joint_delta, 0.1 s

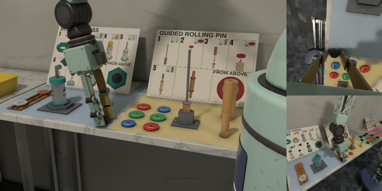R joints 25 54 113 -13 28 168, 576 -298 30, -26 1 -97, -2 -100 0, 56. Torso joints 228. Base. Camera 157 519 419, 30 -89 -33, -95 -32 0

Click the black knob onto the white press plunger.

R501499503501495499470 B500500500
